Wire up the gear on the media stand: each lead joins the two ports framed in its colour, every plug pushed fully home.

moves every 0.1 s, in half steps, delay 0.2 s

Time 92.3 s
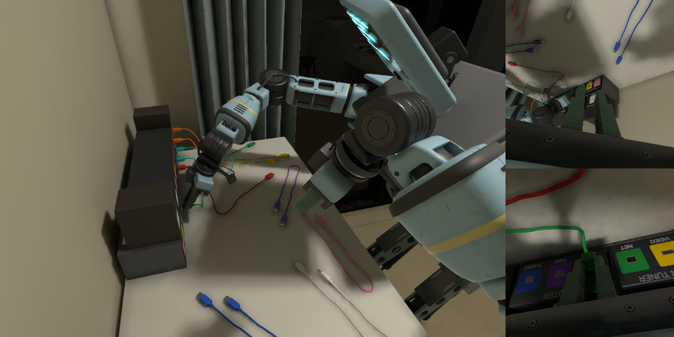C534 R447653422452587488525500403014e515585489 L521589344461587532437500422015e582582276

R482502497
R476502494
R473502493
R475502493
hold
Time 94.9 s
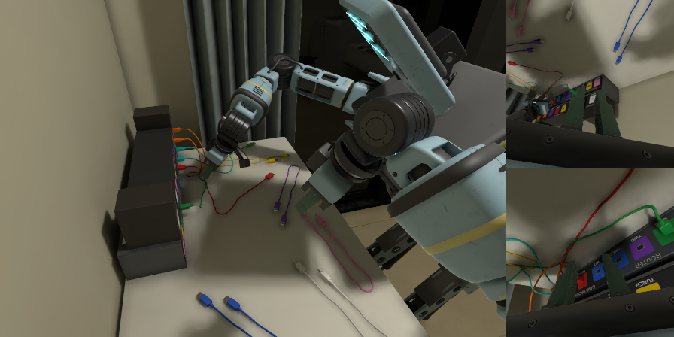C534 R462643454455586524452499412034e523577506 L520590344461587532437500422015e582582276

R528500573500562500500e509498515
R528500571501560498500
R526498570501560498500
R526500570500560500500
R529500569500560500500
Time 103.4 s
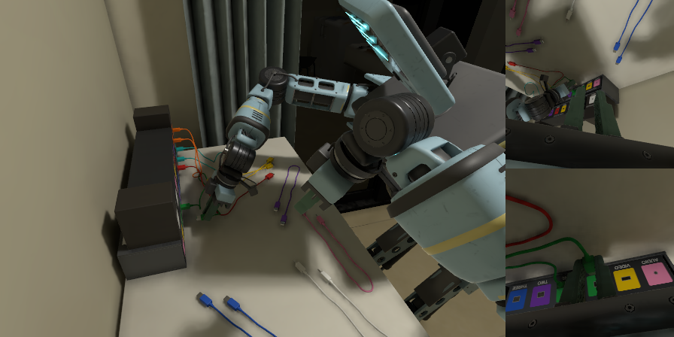C534 R462656410451586487524499403015e515583485 L520590344461587532437500422015e582582276

R463498491
R469500491
R475500493
R480498496
R486500496
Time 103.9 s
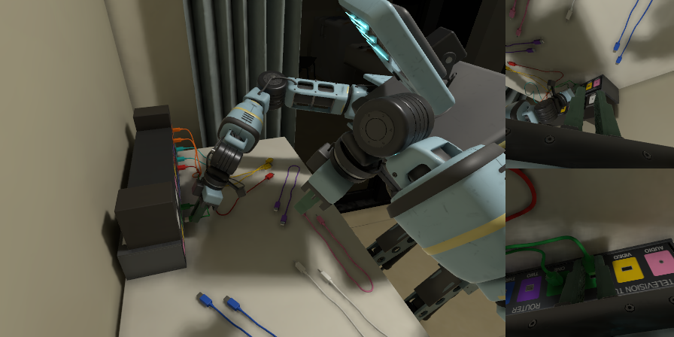C534 R453655408451587487524499403015e514585481 L520590344461587531437500422015e582582276

R492500499
hold
hold
R488500497
R482500497
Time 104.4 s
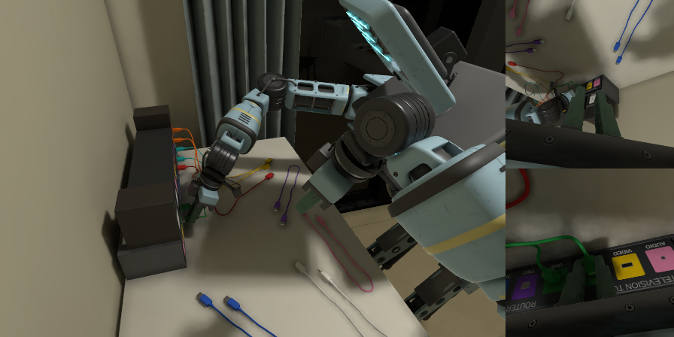C534 R451655407452587487524499403015e514586479 L520590344461587532437500422015e582582276

R478500495
R476500494
R474500495500500504500
R472500494
R476500496
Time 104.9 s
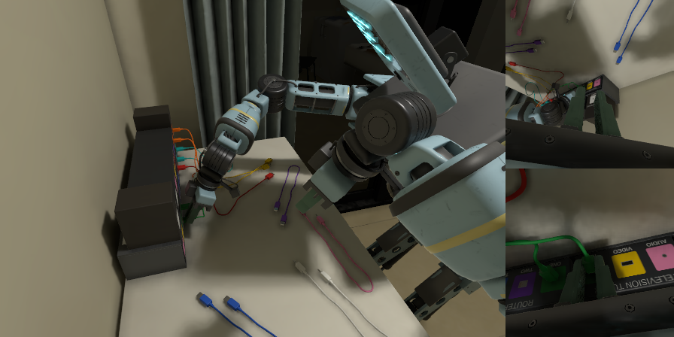C534 R449655407453587488524500403015e513587477 L521589344461587531437500422015e582582276

hold
hold
hold
R488500497e500496500
R497500501498500506513e501490507
hold
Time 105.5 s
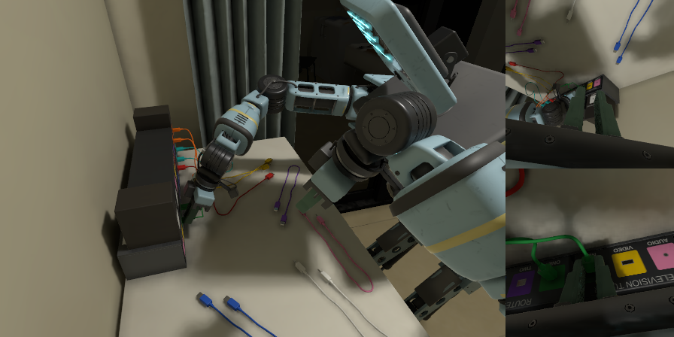C534 R449655407453587488524500403015e513587476 L521589344461587531437500422015e582582276

R500502500
hold
hold
hold
hold
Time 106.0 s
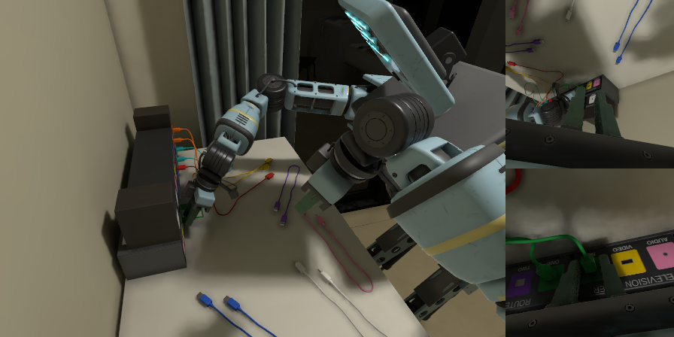C534 R449655407451586488524500403028e513586477 L520590344461587532437500422015e582582276

R517482505500498500507
R537466509500494500500
R562456518500482500500
R583460525501470498500e523466577
R592468529501460498500e529470584
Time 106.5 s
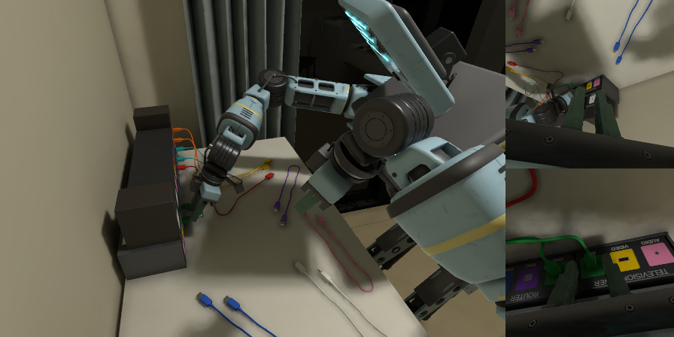C534 R454650408451586486528500404035e514583481 L520590344461587532437500422015e582582276

R594480529501456498500
R591490531501452498500
R591494531501450498500
R591498531501452498500e539504576
R591498531500452500500e542500568
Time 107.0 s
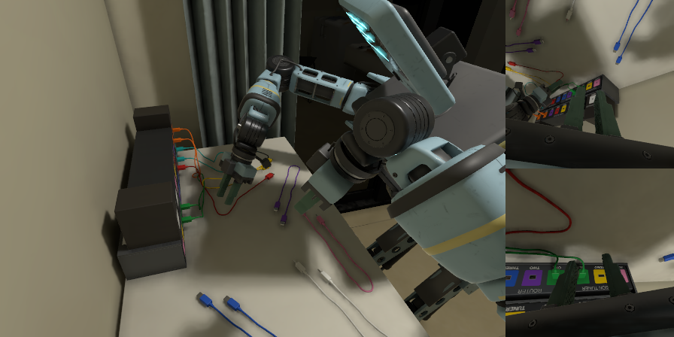C534 R478644416461587469562500422035e522578502 L520590344461587532437500422015e582582276

R593498531501452498500
R597500533501452498500
R600502536501456498500
R597508537501462498500
R573516527501474498500e535514539
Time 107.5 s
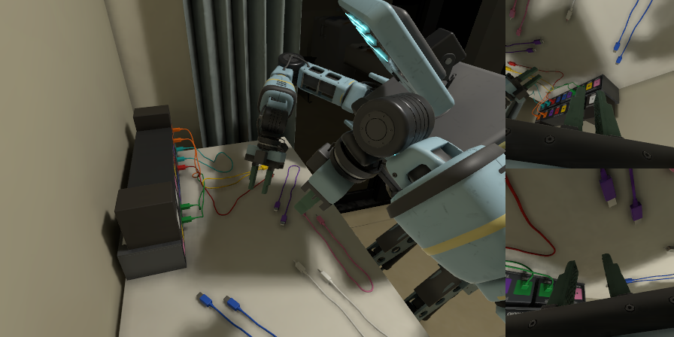C534 R506643426479587455591500459035e536581524 L520590344461587532437500422015e582582276

R544522514500488500500
R517516505500496500500
R506508502
hold
hold
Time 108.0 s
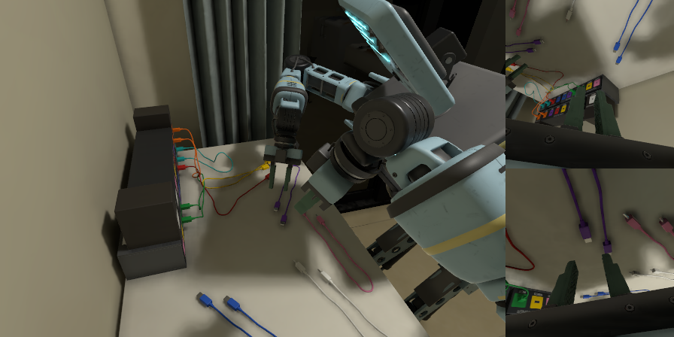C534 R517647430485587452595500470035e541584530 L520590344461587532437500422015e582582276

R498514499501498498494
R498528499
R498538499
R500542500
R500544500
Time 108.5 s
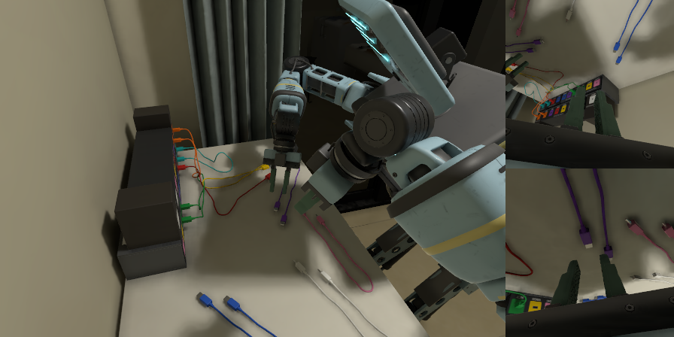C534 R517651430486587453596500471029e540585530 L520590344461587532437500422015e582582276

R500542500
R500536500
R500530500e493508495
R500520500e494502493
R500510500
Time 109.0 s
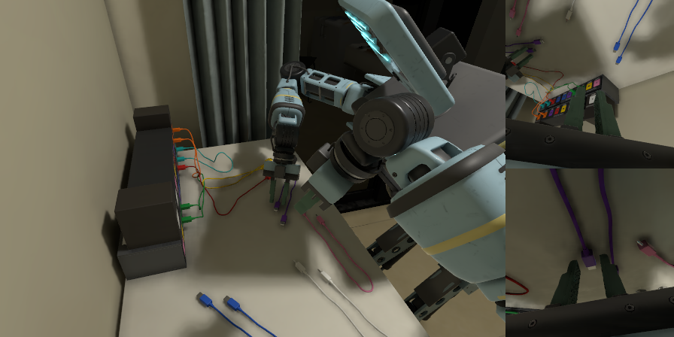C534 R517662430486587453596500471029e538590528 L520590344461587532437500422015e582582276

R500504500
R500504500
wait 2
R500504500500498500478
hold
R500504500500500500500
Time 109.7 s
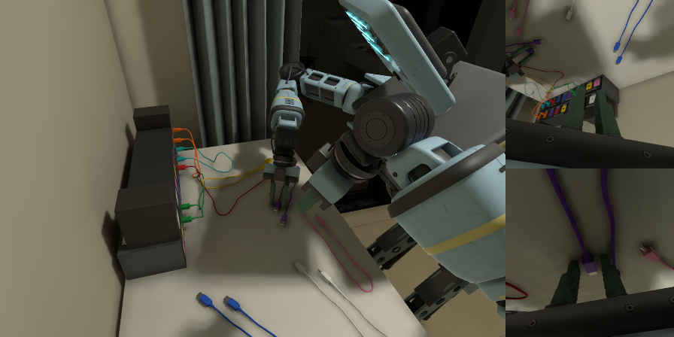C534 R517663430486587452596500471029e537590528 L520590344461587532437500422015e582582276

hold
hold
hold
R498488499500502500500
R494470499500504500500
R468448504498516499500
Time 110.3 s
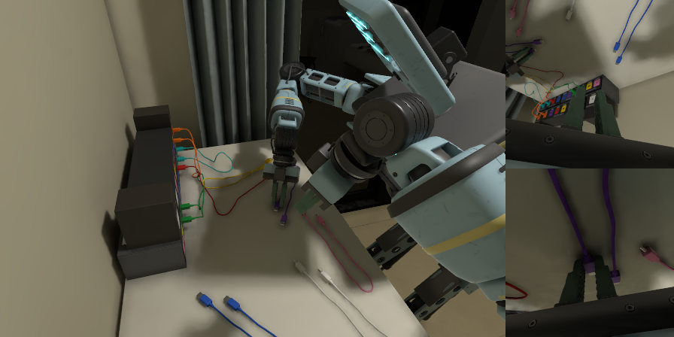C534 R517663430486587452596500472015e538590528 L520590344461587532437500422015e582582276

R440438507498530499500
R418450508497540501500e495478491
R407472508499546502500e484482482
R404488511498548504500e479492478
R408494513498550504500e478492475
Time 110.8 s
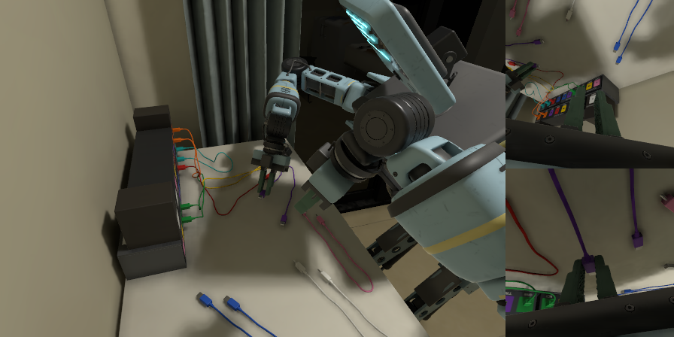C534 R503651431475586456586499450016e538586528 L520589344461587532437500422015e582582276

R409496513497550503500
R409498513498550504500
R408496513498548504500
R408504513499548502500
R404512511499544502500e465498450
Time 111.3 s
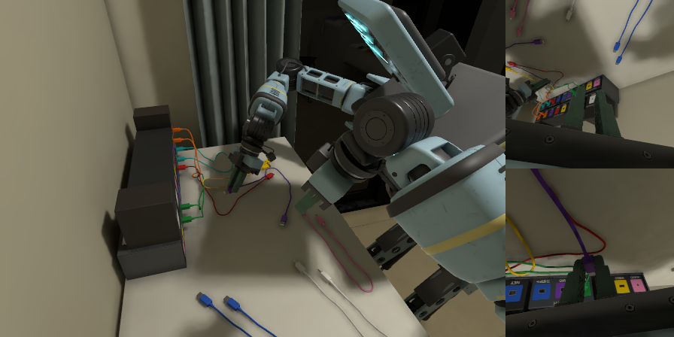C534 R478650434456585471555500416015e532584521 L520589344461587532437500422015e582583276

R405522507498538504500
R430526505501526503500
R462526501501512503500
R485514500
R496504500500500500500
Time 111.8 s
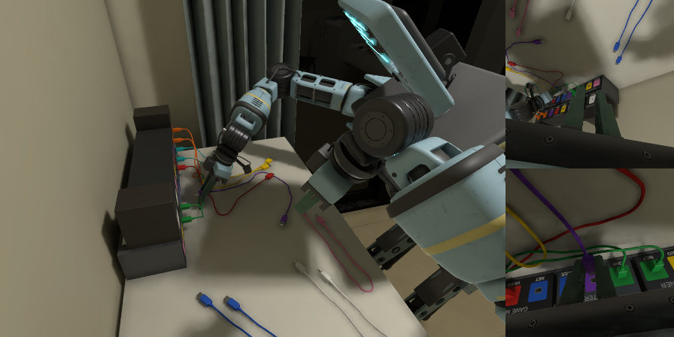C534 R456654437448584487525500403015e523586508 L520590344461587531437500422015e582582276

R500500500
hold
hold
R488500497
R474498495
